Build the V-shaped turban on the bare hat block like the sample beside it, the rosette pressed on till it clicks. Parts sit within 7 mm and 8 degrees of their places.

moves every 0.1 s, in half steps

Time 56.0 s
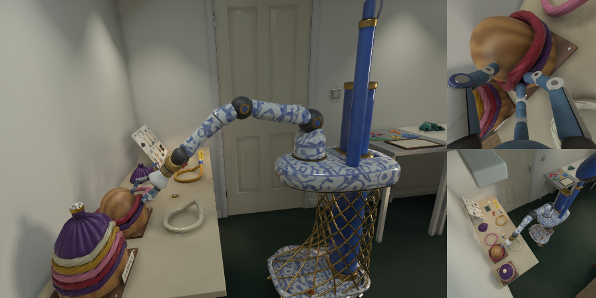C518 R404620477428569494568573510035t500450647i512505646m488506646e517532494

R503498501i500499500m500505500
R512492501
R523486503m500501501
R539476514501504502500m500498501
R548474525501512502500t500502500m500497500
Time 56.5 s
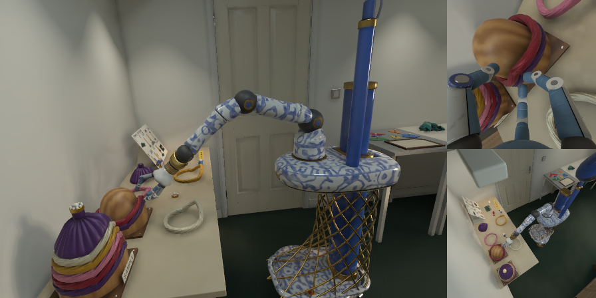C518 R410617479427568495568573509036t500450647i512505646m488509647e521526489

R535482541500522504500
R516494556501532506500t500503500
R500504561501536506500m500499500
R495510559501534506500
R493512560501534506500
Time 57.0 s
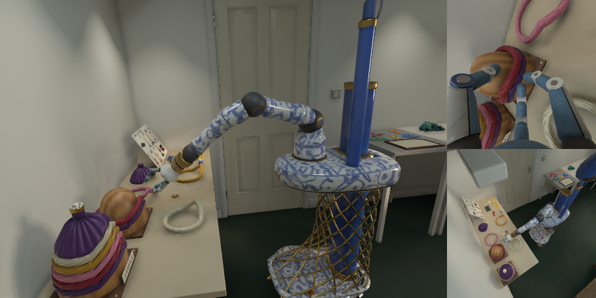C518 R413617494425564516564577490033t500453647i512505646m488507647e527527474

R493512558501534508500
R491512559501534508500
R491514559501534506500
R484524557501530506500
R478534549500522504500
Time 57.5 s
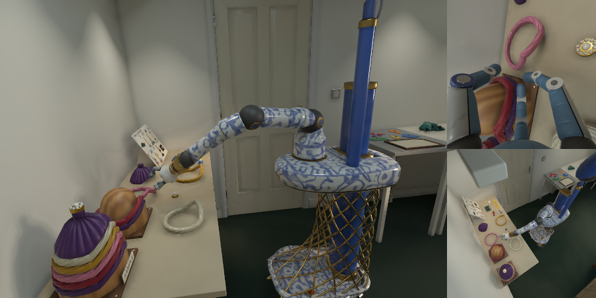C518 R410622510429560537554580473033t500453647i512505646m488507647e524539472

R478534534502512504500
R482526519501506502500
R487518510
R492512506
R497506503
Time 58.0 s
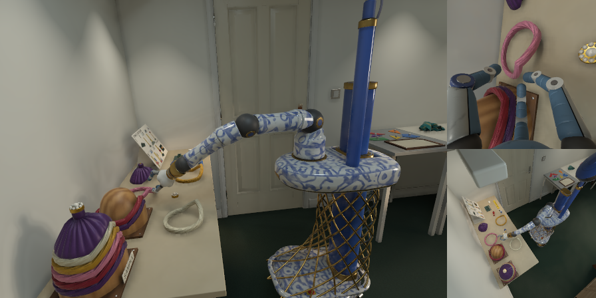C518 R407627515431559541552580471033t500453647i512505646m488507647e520548477

hold
hold
R493510503
R486520508
R478532514
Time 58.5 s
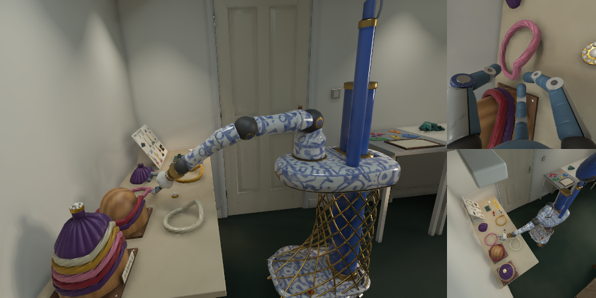C518 R405630516431560541552580471033t500453647i512505646m488507647e519550479

R472538516
R468538516
R468532516
R472522516
R476516515
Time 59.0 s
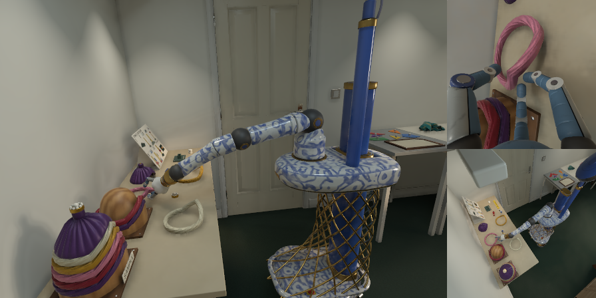C518 R397639521431560541552580470033t500453647i512505646m488507647e515565492

R482510510
R488506507
hold
R498502501
hold
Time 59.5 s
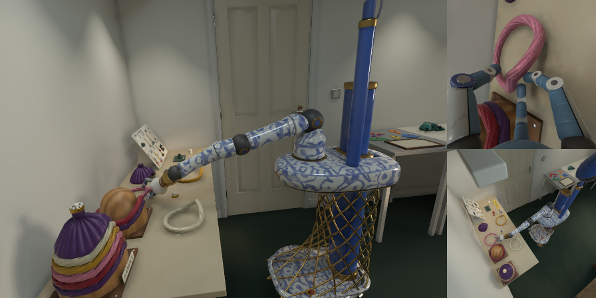C518 R395640522431560540552580470033t500453647i512505646m488507647e515574500

hold
Rt500508500i499502501
Rt500506501
Rt500506500
Rt500506500
Rt500506500
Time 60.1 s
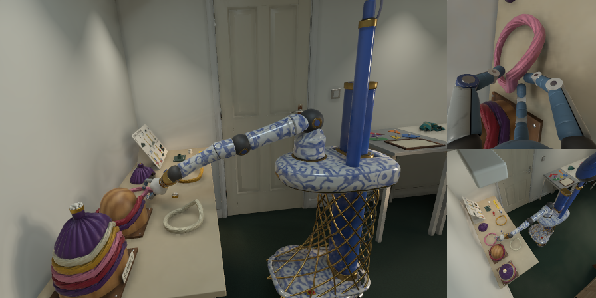C518 R395640522430560540552580470028t500460647i512507647m488507647e515574500

Rt500506500
Rt500506500
Rt500506500
Rt500506500
Rt500506499m500499500
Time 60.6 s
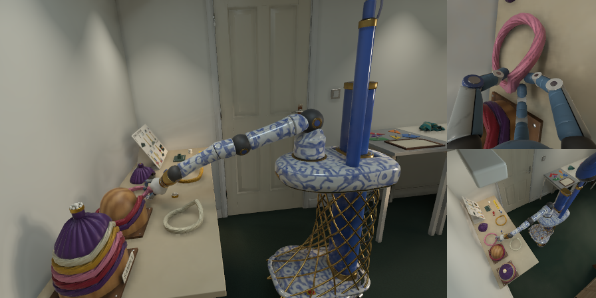C518 R395640522430560540552580470024t500468648i511507647m488508647e515574500

Rm500498499
Ri501499499m500496499
R500498500i502498499m500495499
R500484500m501494499
R500468500
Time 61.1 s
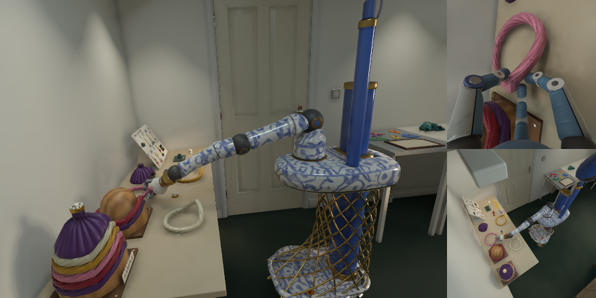C518 R395639522431560540552580470023t500469648i512508646m488507647e515572499

R501444497
R502428499
R503418497500498500500e500418470
R503418497e504424479
R502432495500498500500e505440487
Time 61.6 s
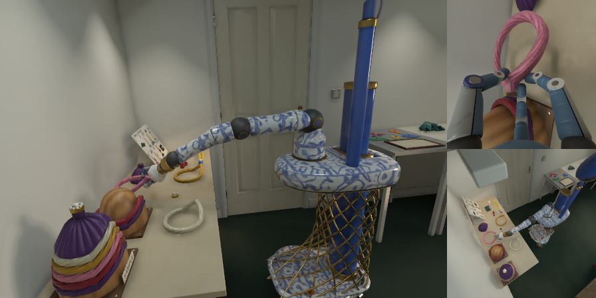C518 R395621521430559539552581471023t500468648i512507646m488507647e514551492

R502450495e504458494
R500468496500498500500e503474497
R501480497e502482499
Re502492499
R500496500
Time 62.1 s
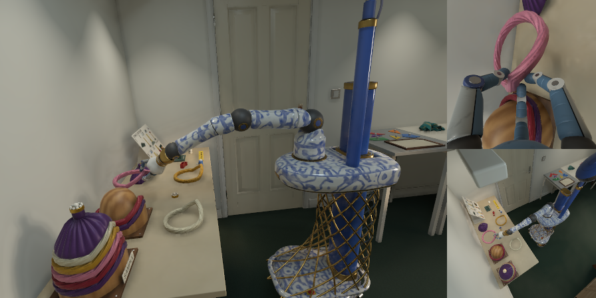C518 R395613520429559538552580472023t500468648i512507646m488507647e515544491

hold
hold
R500486496500498500500
R501468488499494498500
R507450477501486497500
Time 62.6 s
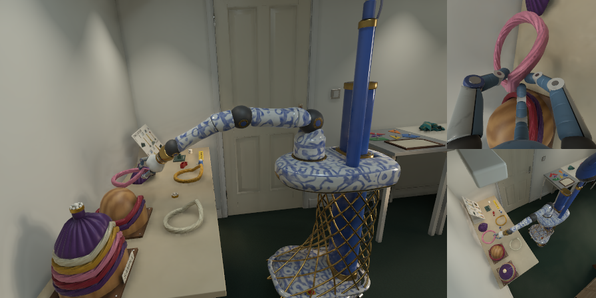C518 R395608518429560536554580473023t500468648i512507646m488507647e516541491

R511436465501478497500
R513426451498470496500
R515422443498466495500
R516430432498464495500
R518446420498464496500
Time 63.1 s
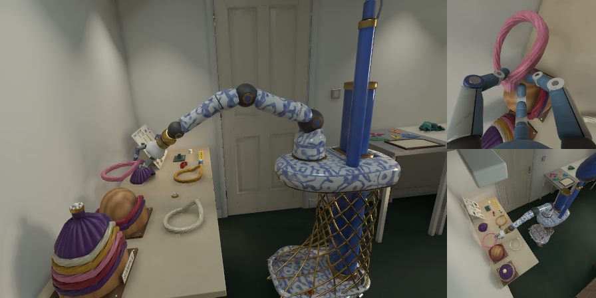C518 R399590502423563514562578490023t500468648i512507646m488507647e522520495

R520466411498464496500
R519484404498464495500
R520510406498466495500
R518536416498470496500
R512564447499480498500
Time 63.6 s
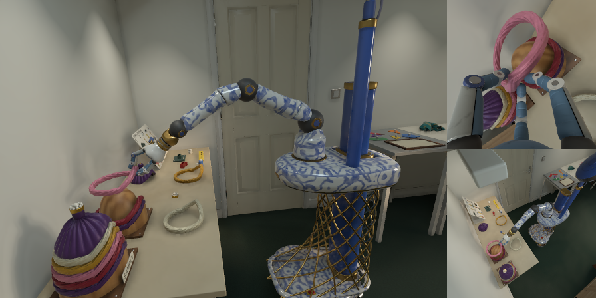C518 R403591478425565491565576508023t500468648i512507646m488507647e523515499

R505586481
R501588497
R500578500
R501560502
R500544500
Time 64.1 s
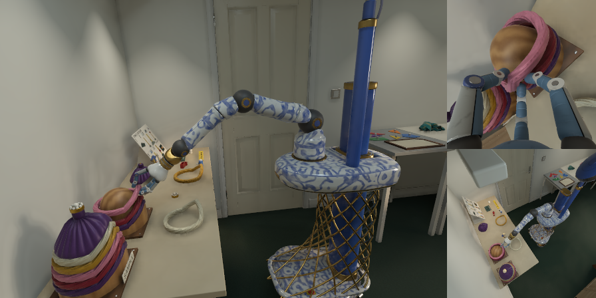C518 R404612477425565490565576509023t500468648i512507646m488507647e519526495

R502528499
R501518502500500500500
R500506500
Rm500500499
hold
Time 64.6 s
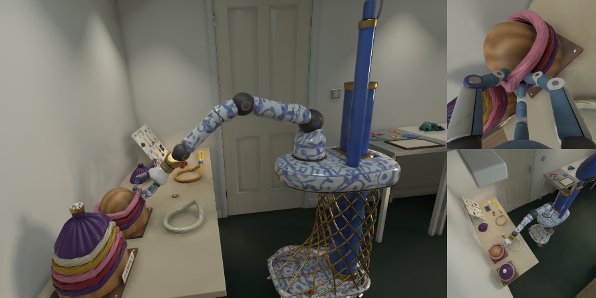C518 R404615477425566490565576509023t500468648i512507646m489507647e518528494

Rm500501499
Rm499499500
R499504498i500499500m499498500
R499508498m499496501
R497510499
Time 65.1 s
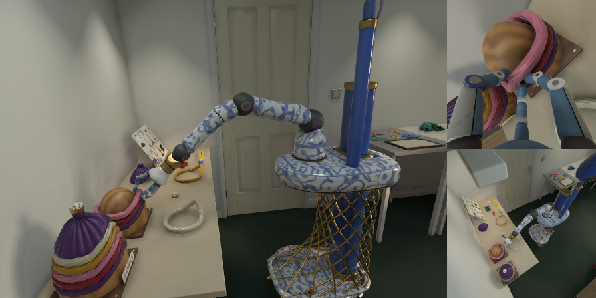C518 R404615477425566490565576509023t500469648i512507645m488507647e518529493

R497508499
hold
Rm500498500
R495506498
hold
Rt500495500i499499501m501500500
Rt500494500i499499500
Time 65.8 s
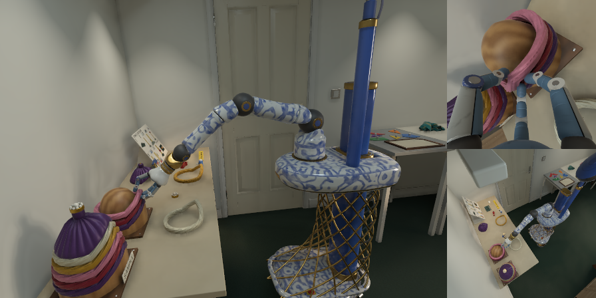C518 R404616477425566490565575509025t500466648i512507645m488507647e518529493

Rt500494500
Rt500494500
Rt500494500
Rt500493500
Rt500493500
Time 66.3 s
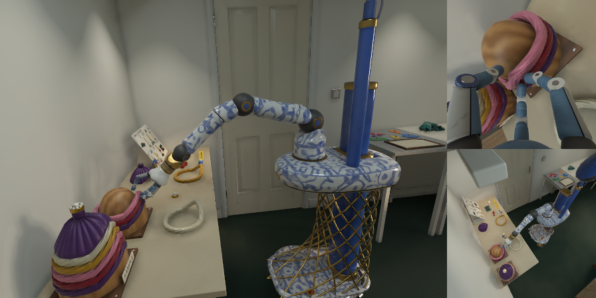C518 R404616477425566490565575509031t500457648i512507645m488507647e518529493

hold
hold
hold
hold
R507496501
R523488507
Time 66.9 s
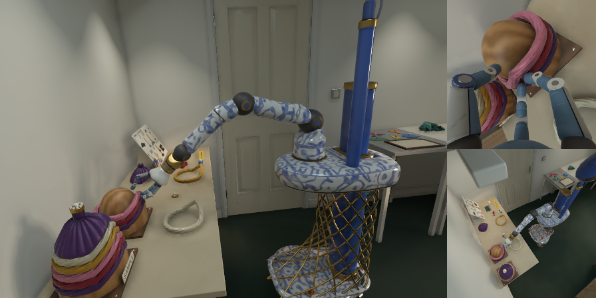C518 R405615477425566490565575509033t500453648i512506645m489507647e519528493

R546478519500498500500t500498499
R563474534t500499499e530432500
R568484555500496500500t500500499e527434517
R566498576500496500500e521446532
R563510588498496501500t500501500e513462545
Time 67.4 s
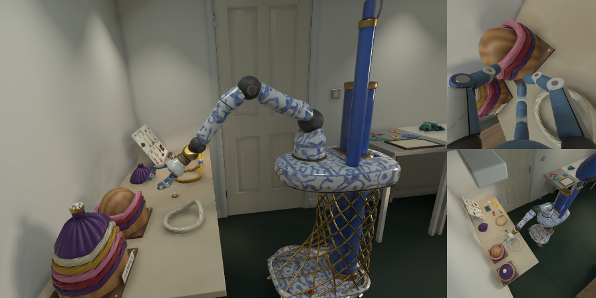C518 R422612490425565487564576510033t500452647i511506645m489507647e525512494

R560514592499494503500e507472551
R558516593501494502500
R557516591500494500500
R556516589500494500500
R556516589500494500500
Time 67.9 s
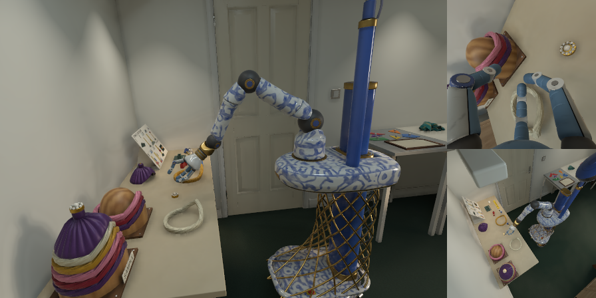C518 R438616514424563483562578514032t500453647i511506645m489507647e527507508

R557516591498494501500
R557516591498494501500
R557516591499494503500e502504565
R556516589501494502500e503506566
R555516592500494500500
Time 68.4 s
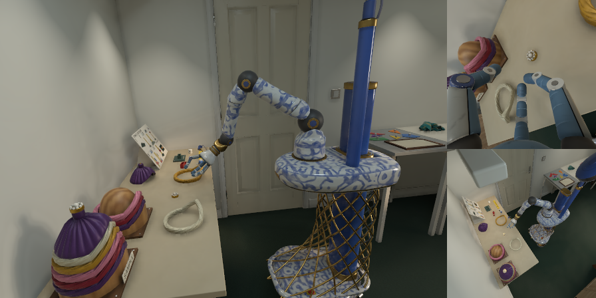C518 R453619538424562479559579516032t500453647i511506645m489507647e528507524

R555516592500494500500
R557516591499494503500
R556514589499494503500
R556514589498494501500
R554514590500494500500
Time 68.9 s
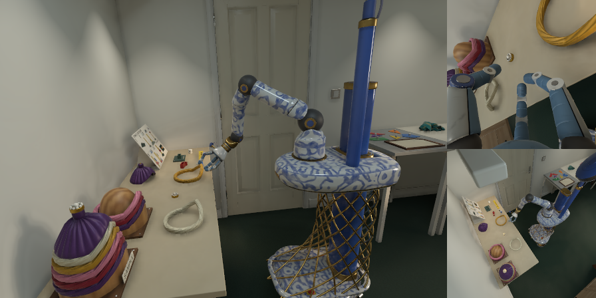C518 R469623562424560475557580519032t500453647i511506645m489507647e529512541

R552514584501496502500
R546512576499496503500
R536510558
R525510542500498500500
R515508524
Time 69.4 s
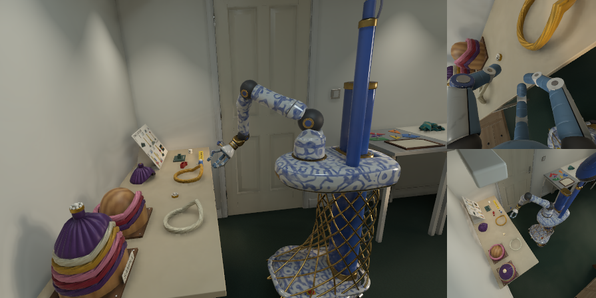C518 R479626578424559472556581521032t500453647i511506645m489507647e532518553

R508506514
hold
hold
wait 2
B500499500
B502492500
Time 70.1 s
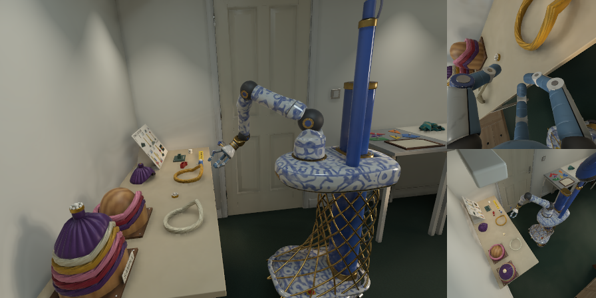C518 R480627579424559472556581521032t500453647i511506645m489507647e532519554

B505479500
B508465500
B510456500
B511453500
R500500500500498500500 B510456500
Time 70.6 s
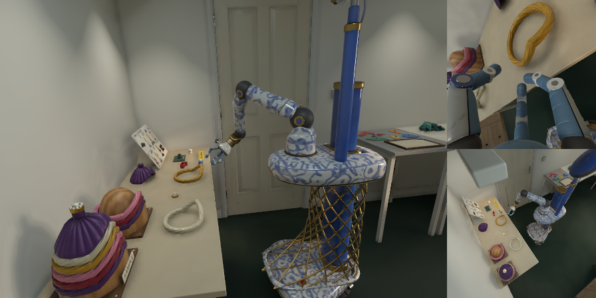C518 R474627597424559472556581521032t500453647i511506645m489507647e526519572

B508463500
B505476500
B502490500
hold
hold
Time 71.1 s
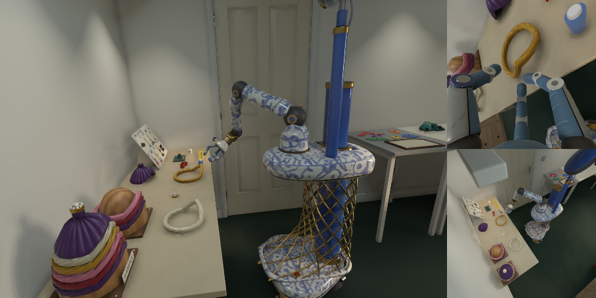C518 R471627608425559472555581521032t500453647i511506645m489507647e523519583

hold
hold
hold
R495508498
R487520495
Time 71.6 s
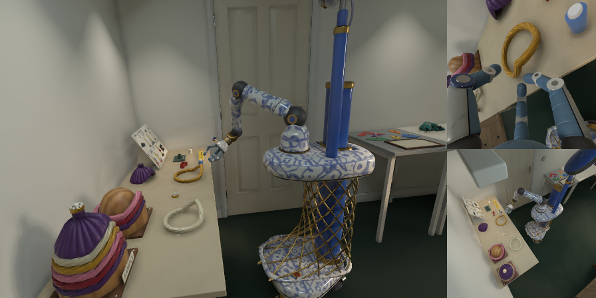C518 R470628607425559472555581521032t500453647i511506645m489507647e523520583

R476530491500502500500
R471536489
R469532489
R471528489
R473520488
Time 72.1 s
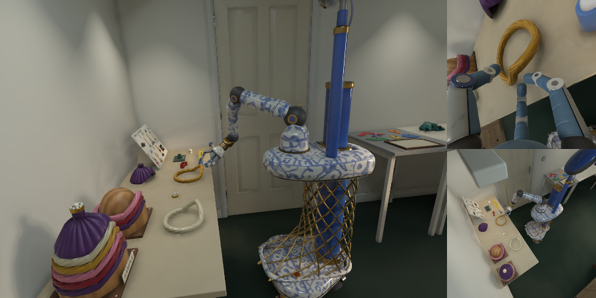C518 R463636605424559472556580520032t500453647i511506645m489507647e519527583

R476514489
R484510494
R489506496
R495502498
hold
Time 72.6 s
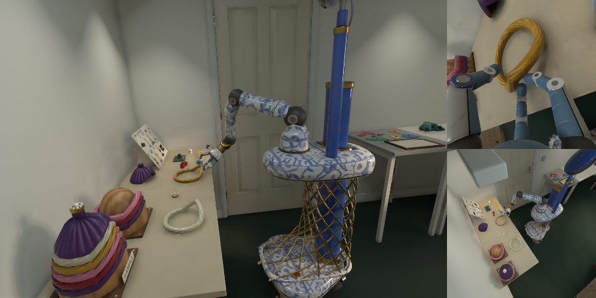C518 R459639603424559472556581521032t500453647i511506645m489507647e517530582

hold
Rt500508500i500500501m499500500
Rt500506501
Rt500506501
Rt500505501
Rt500506500
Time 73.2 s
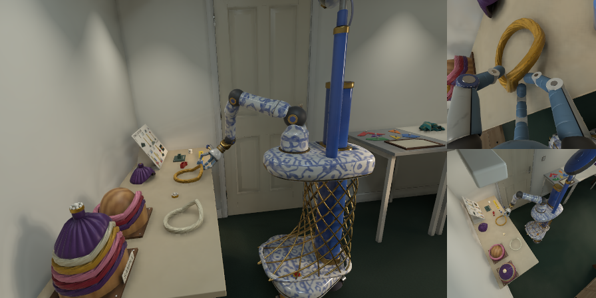C518 R459639603424559472556581521028t500460648i511506646m488507647e517530582

Rt500507499
Rt500507499
Rt500507499
Ri501500500m500499499
Rt500506500i501500501
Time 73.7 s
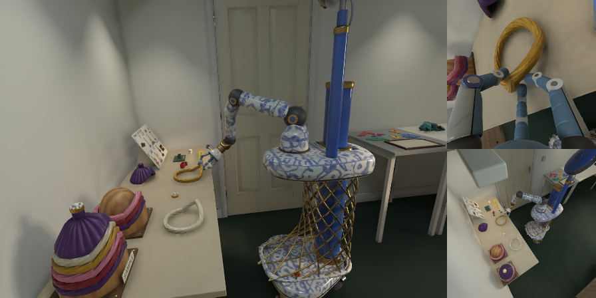C518 R459639603424559472556581521024t500468647i511507647m488508647e517530582

Rt500506500i502499501m500497499
Rt500507499i501498501m500496499
R500498500t500509498i501497500m501494499
R500486500t500510497i500495499
R498468496
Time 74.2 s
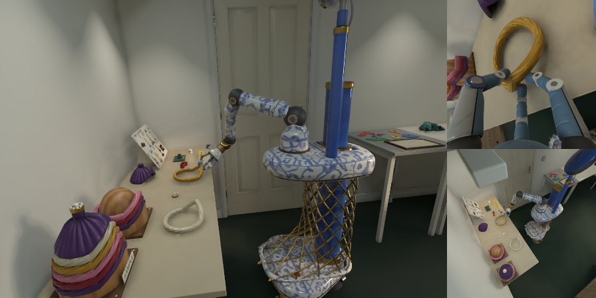C518 R459638603424559472556580521023t500470648i512508648m488508647e517529581

R494448487500502500500
R489434474t500507498i500498499m500498499
R481436456500502500500t500510497
R478446444498502501500i501496499m500496499
R479462448498504501500t500510496i500495498m500494498
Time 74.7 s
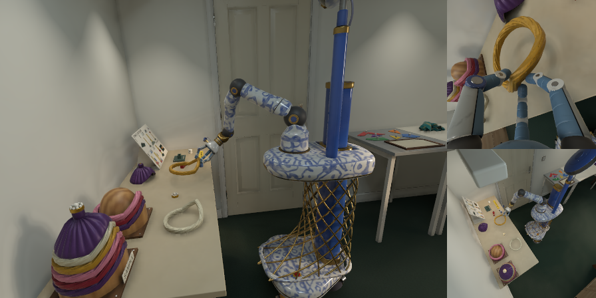C518 R455623595424559474556580519023t500471648i512509647m488509647e520515572

R482476460t500510496i499494498m501494498
R488486473t500511496i498493498m502493498
R492492482
hold
hold
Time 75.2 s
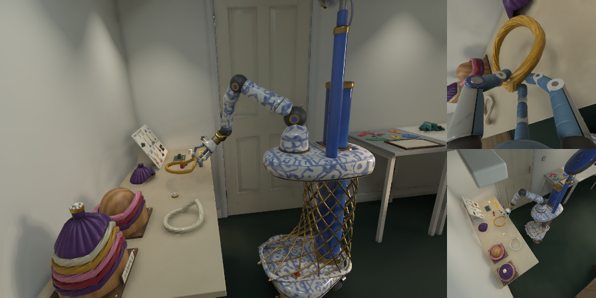C518 R452619588424559475556581518022t500472647i512509647m488509647e520511568

hold
R494492487
R488484468
R483476446500502500500
R480470428502504499500
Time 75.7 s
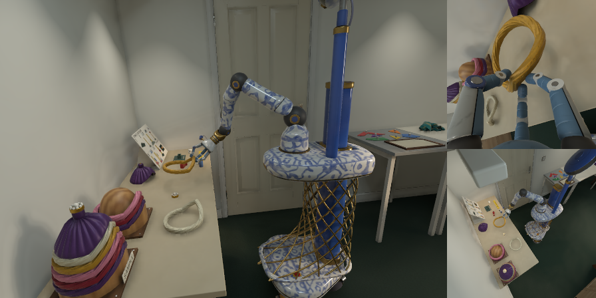C518 R449616582423559475556581518022t500472647i512509647m488509647e521507563

R477464412501504497500
R478462400501504497500
R479462396501506497500
R479462398501506497500
R479462398500504496500
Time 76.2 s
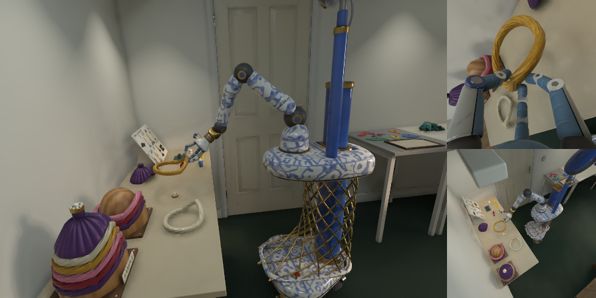C518 R443606556424562480559579516022t500472647i512509647m488509647e526497546

R478460399500504496500
R476460399501506497500
R475462397501506497500
R472464396501506497500
R469464398501504497500
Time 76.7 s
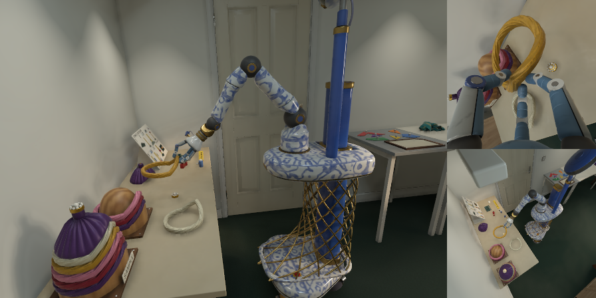C518 R436596529425564484563576514022t500472647i512509647m488509647e533491530

R465466400500504496500
R462468403503506497500
R456470404501506497500
R449474404501506497500
R441478410501506497500
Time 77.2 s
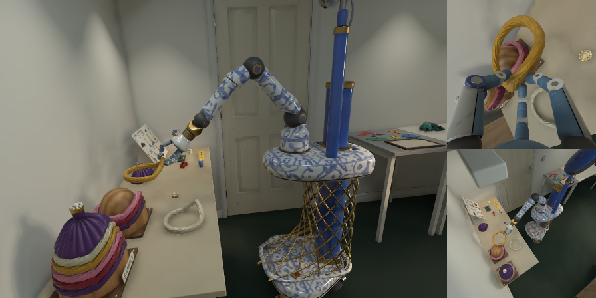C518 R424589502427568488567574511022t500472647i512509647m488509647e533494518

R434482413501506497500
R429486417501506497500
R427494423501504497500
R432518429500504500500e452586464
R442544442500504500500e456596460
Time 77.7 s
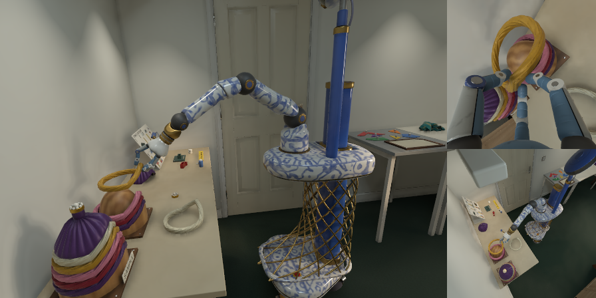C518 R406588481430571492570571509022t500472647i512509647m488509647e521511510

R465570465
R487582490
R496572502
R499552503
R501534502
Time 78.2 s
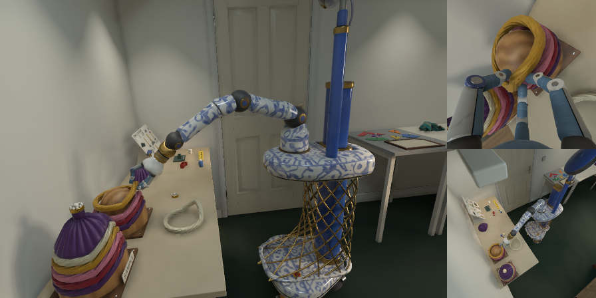C518 R401606476430571493570571508022t500472647i512509647m488509647e516527505

R502520504
R501508502
R500502500
hold
hold
R500504500
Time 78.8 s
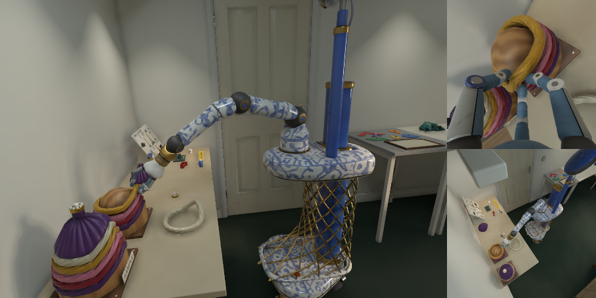C518 R401608477429571493570571508022t500472647i512509647m488509647e516528504

R502506499
R502508499
Rt500509497m501495499
Ri499498499
R500506500m500496499
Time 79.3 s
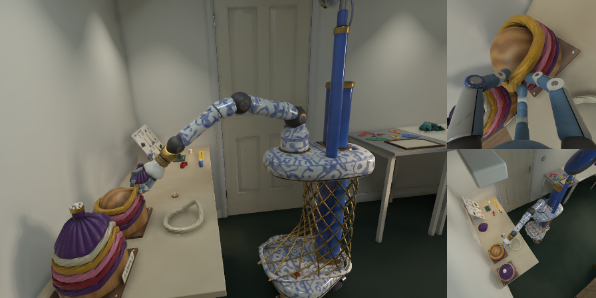C518 R402609477429570493570571508022t500471647i512507646m489509646e516528504

hold
hold
Rt500494500i499501500m499499500
hold
Rt500494500
Rt500494500i500502501
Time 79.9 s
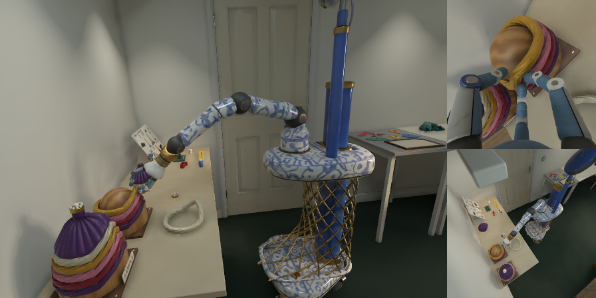C518 R402609477429570493570571508026t500464647i512506646m489507646e516528504

Rt500493500i500503501m499500501
Rt500493500
hold
hold
hold
R512496501
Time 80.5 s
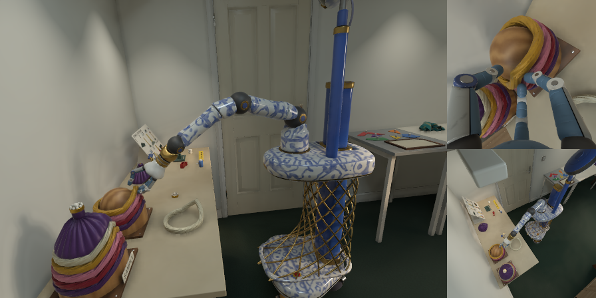C518 R402609477429570493570571508031t500457647i512506646m488508647e516528504

R528488503
R550478509500496500500t500496499
R571478517498492501500
R586490528499484503500
R595506537499478503500
